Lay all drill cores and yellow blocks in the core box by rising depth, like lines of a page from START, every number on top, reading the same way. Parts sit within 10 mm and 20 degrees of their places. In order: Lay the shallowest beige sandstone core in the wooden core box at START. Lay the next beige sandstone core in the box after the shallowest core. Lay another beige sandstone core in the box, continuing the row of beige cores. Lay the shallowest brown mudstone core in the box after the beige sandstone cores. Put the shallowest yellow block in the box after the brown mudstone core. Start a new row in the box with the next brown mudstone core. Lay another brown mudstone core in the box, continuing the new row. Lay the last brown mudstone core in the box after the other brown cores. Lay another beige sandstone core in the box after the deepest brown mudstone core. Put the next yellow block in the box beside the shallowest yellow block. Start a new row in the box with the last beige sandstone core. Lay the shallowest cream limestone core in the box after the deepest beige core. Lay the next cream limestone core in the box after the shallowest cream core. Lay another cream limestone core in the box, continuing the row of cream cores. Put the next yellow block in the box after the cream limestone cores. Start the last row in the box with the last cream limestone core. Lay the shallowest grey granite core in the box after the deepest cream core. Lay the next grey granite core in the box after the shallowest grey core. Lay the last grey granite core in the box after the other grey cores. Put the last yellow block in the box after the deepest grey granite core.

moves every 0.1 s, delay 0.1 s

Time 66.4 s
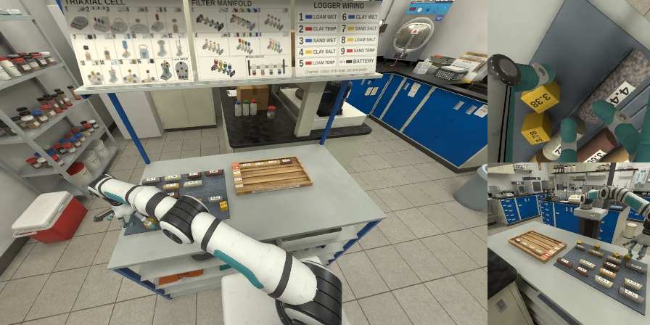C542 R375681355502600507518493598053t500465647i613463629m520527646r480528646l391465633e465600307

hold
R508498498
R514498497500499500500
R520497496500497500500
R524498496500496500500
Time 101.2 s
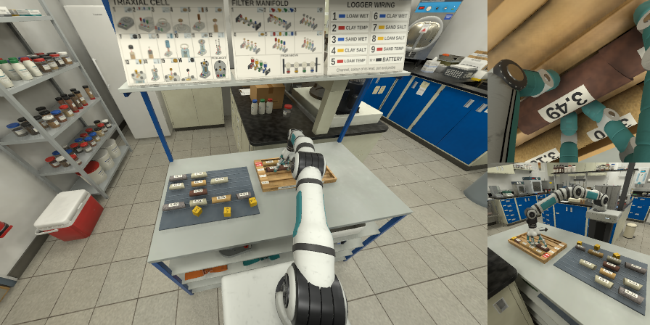C542 R575692452500600504483496598031t500472646i589471645m512518646r488517646l410471645e557598354

R491499497
R495499498
Rm499480491r501481491
hold
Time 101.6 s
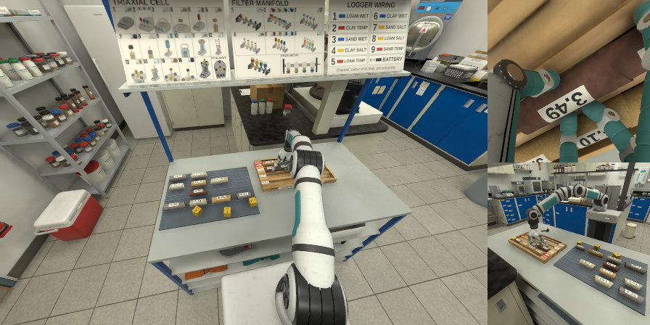C543 R571692452500600504483496599031t500472646i589471645m512518646r487517646l410471645e555596354

hold
Rt500513494m498491496r502492496
Rt500501500m501500500r501500500
R498498498t500499500m501500500r500501500
R499497498m501500500
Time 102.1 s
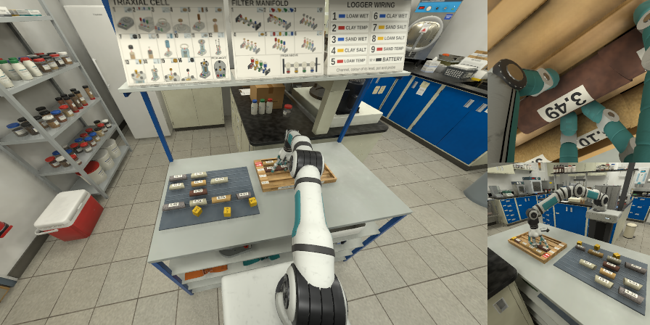C543 R571692452500600504483496598034t500471647i589471645m512519646r487519646l410471645e555596354

R499497498t500500499m501500499r499500499
R500496498t500499500i502499499m502501500r499501500l498500499
R500488499t500496500i503499499m505504500r496504500l497499499
R499479498m504504500
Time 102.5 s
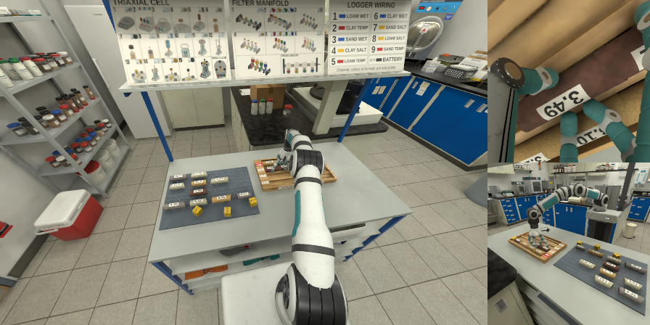C542 R570690451500600503483497598036t500470646i590471644m513520646r486520646l410471645e555595353

R491469495t500498500i510497495m504505500r496505500l490497494
R480465491i513496492m503503501l488496492
R463476484501500500500t500498500i513496492m503504501r497504501l488496492
R449492478t500499500i512496491r498503501l488496491
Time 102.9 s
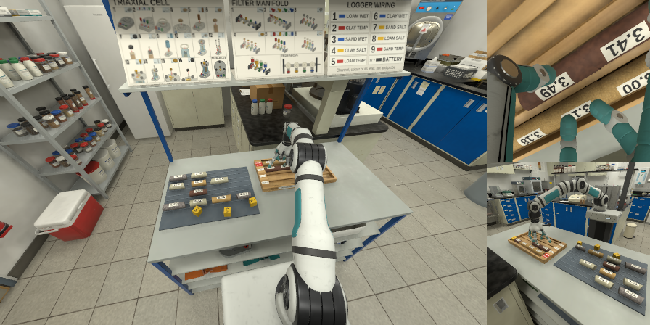C542 R564678449500600504483496598047t500467646i601467638m518525646r482525646l399467638e553586350

R443499476501500501500i509497493m502502500l491497493
R442500476501500501500l494498495
R443500476i503499497
R443500476501500500500r500501500
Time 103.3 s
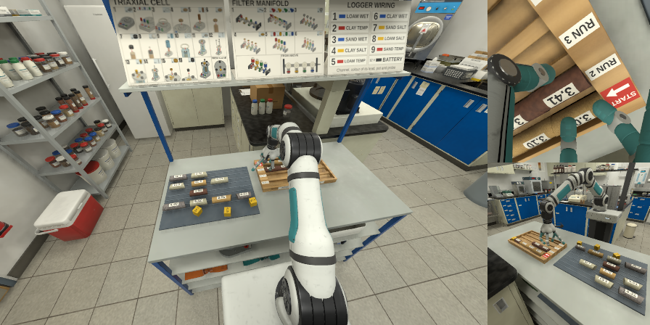C542 R539677439499600506483494598052t500466647i611464631m520527646r480527647l389464631e542572344

R443500476501500501500l499500499
R443500476501500501500i501500499
R444500476
R444500476501499501500
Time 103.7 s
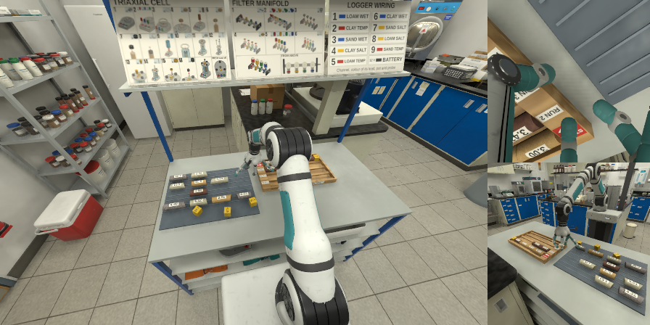C542 R513678429499600508483492598052t500466647i612463629m520528646r480528647l388464630e531565338

R444501476501499501500
R444500476501500501500
R444500476501500501500
R444500476501500501500
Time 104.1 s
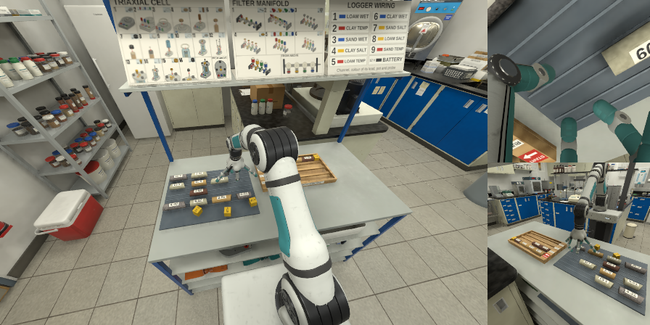C542 R488679419499600510483490598052t500466647i613463629m520528646r480528647l387464629e520562332

R444500476501500501500
R444500477502500501500
R444500477
R445500476
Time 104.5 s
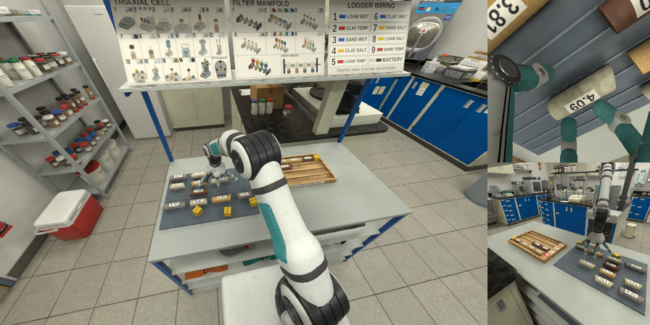C542 R462679409498599512483488598052t500466647i613463629m520528646r480528647l387464629e510562328

R449502478501500501500
R455503481
R468505486
R480504491
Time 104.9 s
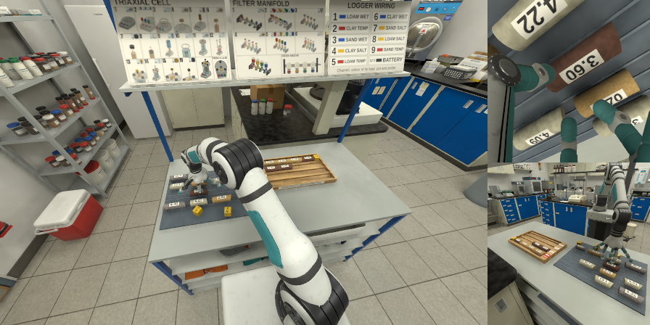C542 R441681401498599513483487598052t500466647i613463629m520528646r480528647l387464629e499566324

R492502495
R499500498
R501498499501499500500
hold
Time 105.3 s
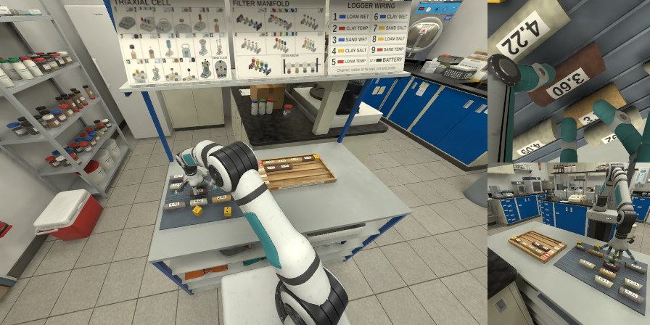C542 R437682399498599513483487598052t500466647i613463629m520528646r480528647l387464629e496568324

hold
R502505501
R502512502
R501516502
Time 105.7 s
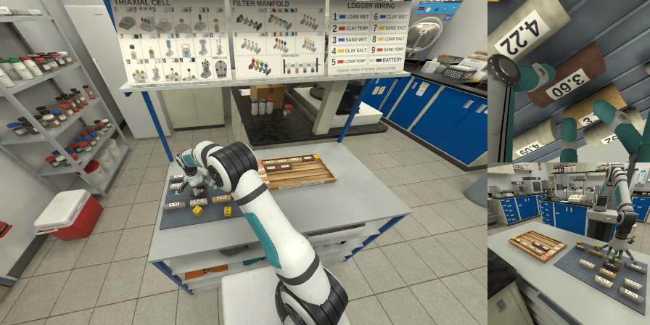C542 R437684400498599514482486597052t500466647i613463629m520528646r480528647l387464629e496568324

R501517502t500502500m499499500r501499500
R501515501t500503499i499500501r502497499
R501512501t500506498i496501503m497496499r504494498l504501503
R501506500t500501500i500499500m499500500r501499500l500500499
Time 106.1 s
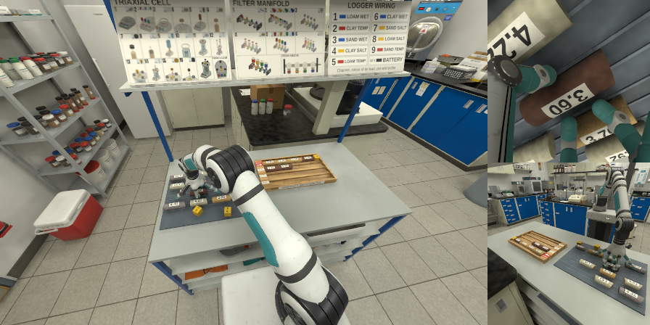C542 R437691400498599514482486597049t500468646i612464629m520527646r481526646l388464630e494573326

Rt500498501i501500499r499501500l499499499
Rm501501501l497499498
Rt500500501m500499501r500499501
Rt500504500m498496500r502497500
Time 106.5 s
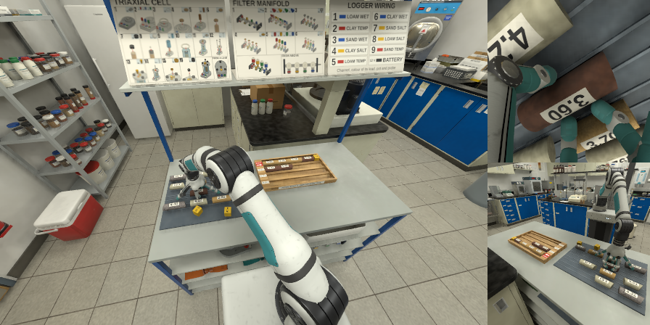C542 R437692401498599514482486597048t500468646i612464630m519527647r481526646l387463629e494574327

Rt500505500m497495500
Rt500505500m497495500r503496500
Rt500501500m497496500
Rt500499500m496495500r503496501
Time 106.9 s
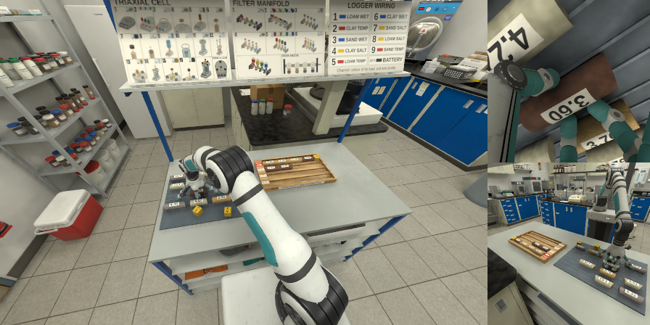C542 R437692401498599514482486597039t500472647i612464629m516522647r484522647l387463629e494574327

Rm500500499r503496500
Rt500507498m497496498r503497498l501500501
Rt500518493i496501504m493490494r506491494l503501503
Rt500525487i494502505m488483490r510485490l506502505
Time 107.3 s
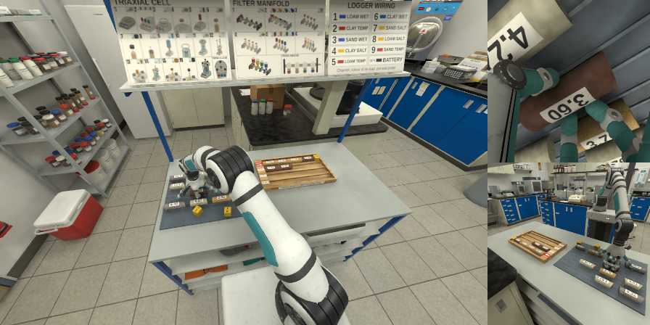C542 R437692401498599514482486597036t500472647i612464629m515521647r486520647l387463629e494574327

Rt500525486i494502505m488481489r511482489l508503507
Ri494502505
Ri494502505m490481489r510482489l506502505
Ri494502504m490481489l506502505
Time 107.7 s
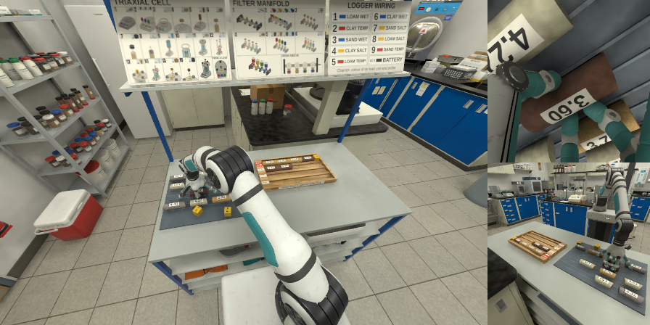C542 R437692401498599514482486597033t500474646i605466636m513520646r487520646l395466636e494574327

Ri494502504r509482489
Ri493502504
Ri493502504m491480489
Ri493502504
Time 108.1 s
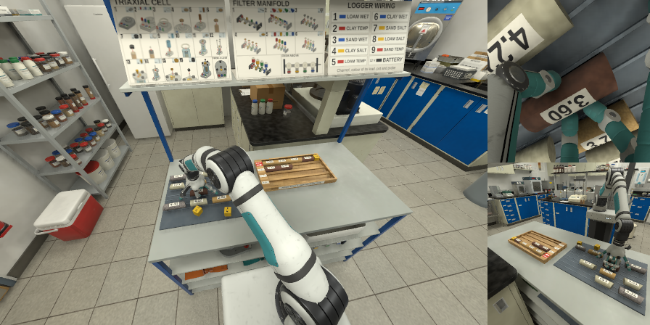C542 R437692401498599514482486597033t500474646i597469641m513520646r487520646l400468640e494574327

R501499500i494502503r508481489
hold
hold
R501490498
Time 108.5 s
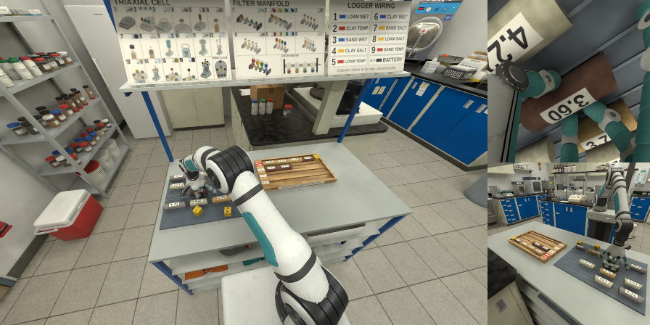C542 R437692401498599514482486597033t500474646i590471644m513520646r487519646l400468640e494574327

R501479497
R503464495t500525486i499500501m492480489
R508455495
R526462503
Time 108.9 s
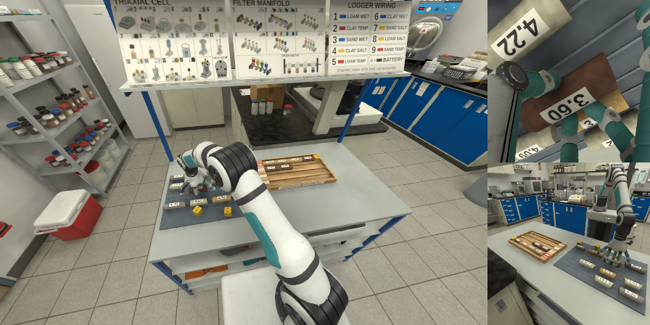C542 R438682399498599514482486597032t500474646i590471645m513519646r487519646l400468640e496569324

R545478513
R556491518m493479489r507481490
R557497520
R557499520
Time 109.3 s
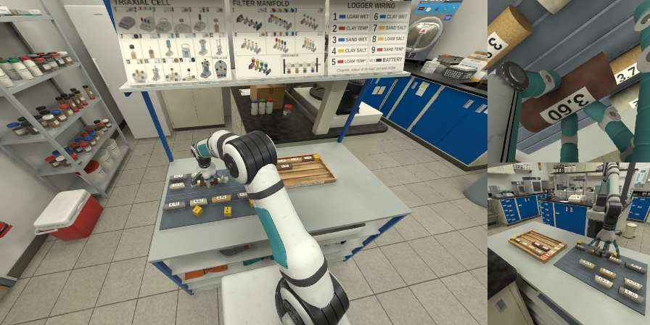C542 R457674405498599514482486597032t500474646i589471645m513519646r487519646l400468640e506560323

R558499519
R558499519
R558499520
R558499520m493479489r506480490
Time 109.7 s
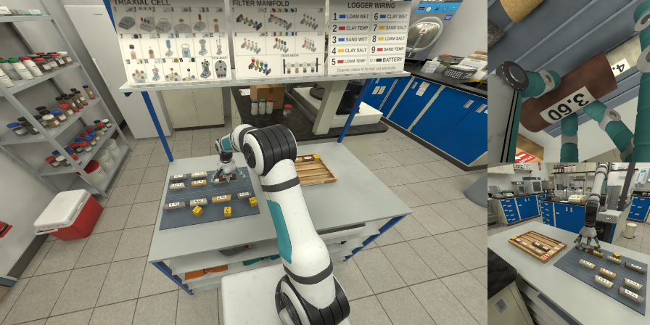C542 R482674414498599514482486597032t500474647i589471645m513519646r487519646l400468640e517557326

R558499520500501500500
R558499519
R558500519
R558500520
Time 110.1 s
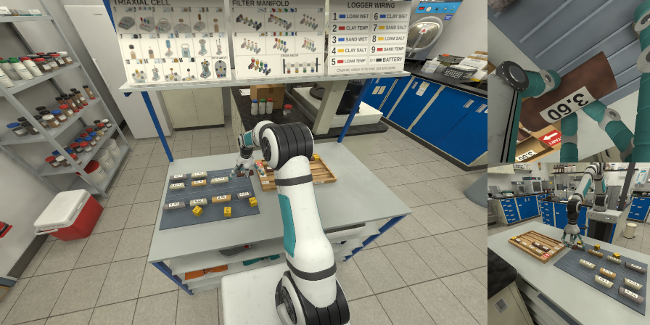C542 R507675423497599513483486598032t500473647i589471645m513519646r487519646l400468640e527558330

R557499520
R557499519m494479489r505480489
R558499520
R558500520
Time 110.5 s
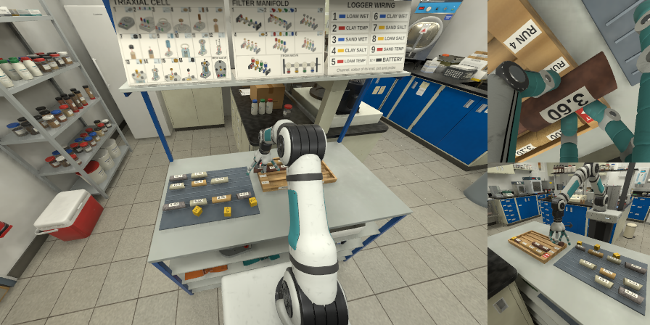C542 R533675432497599514483486598032t500473647i589471645m513519646r487519646l400468640e537561335

R557500520
R557500519
R557499519m495479490r505481490
R557499520
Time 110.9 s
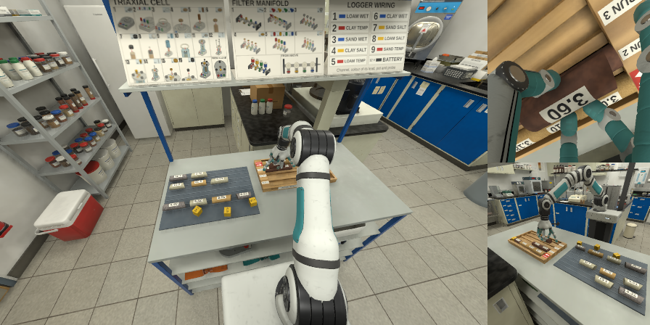C542 R558676441497599513483486598032t500473647i589471645m513519646r487518646l400468640e548568340

R557499520
R557500519
R556500519
R549501516
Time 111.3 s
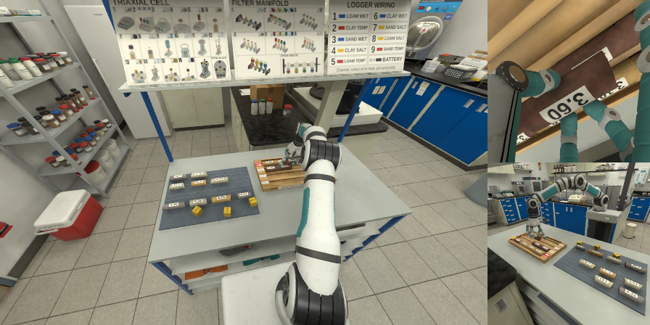C542 R583676450497599513483487598032t500473647i589471645m514518646r487518646l400468640e560581346

R541502513t500526485m496479489r504481490
R531502511501501499500
R522503508
R513501504
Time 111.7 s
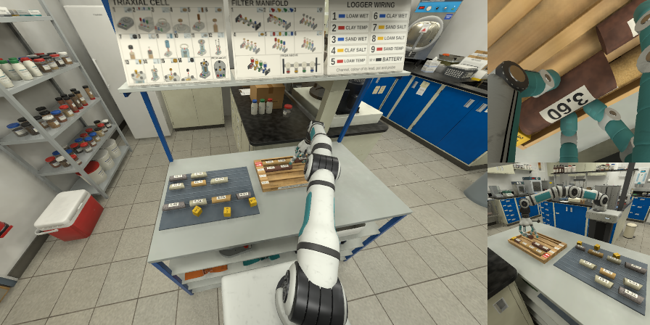C543 R600678456498599513484486598032t500473647i589471645m514518646r487518646l400468640e568599351

hold
Rm496480490r503481491
hold
R499498498
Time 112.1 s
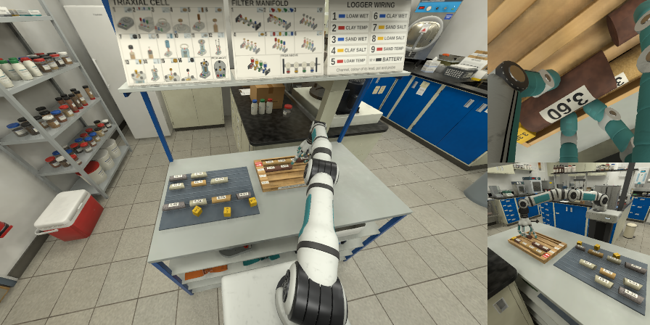C542 R602678457498599514484486598032t500473647i589471645m514518646r487518646l400468640e570606352

hold
R499500498
R496506497
R493513497
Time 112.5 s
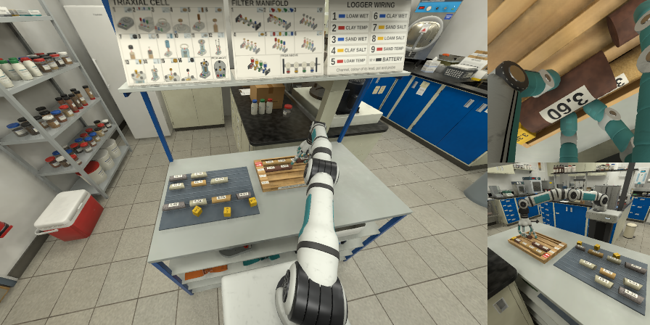C542 R602679457498599514484486598032t500473647i589471645m514518646r487518646l400468640e570606352

R491517497m497480490r502481491
R491518497
R492517497
R492514497
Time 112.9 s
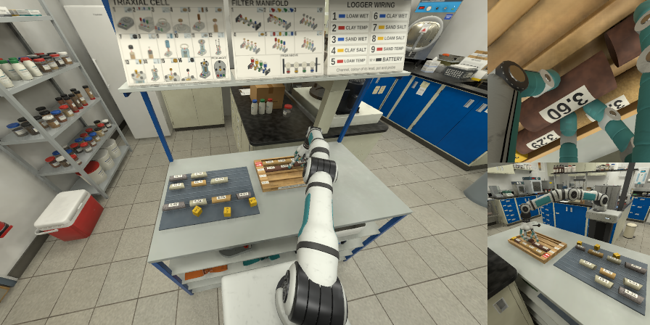C543 R599687456498599514484486598032t500473647i589471645m514518646r487518646l400468640e569604352

R493508497
R494502497
hold
R498499498
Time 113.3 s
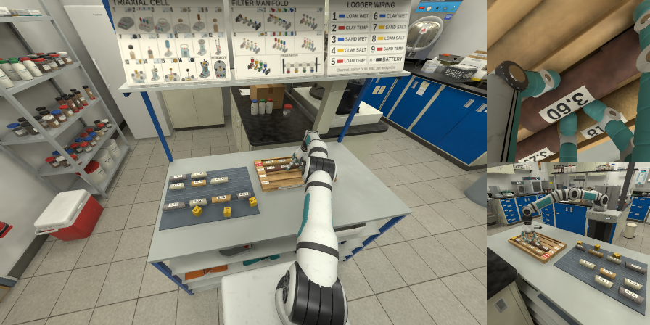C542 R596691456498599514484486598032t500473647i589470645m514518646r486518646l400468640e568603352

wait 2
Rt500520490m497486494r502487495
Rt500506498m500496499r500496499
Rt500499500m501500500r500500499
R498498499m501500500r500500499
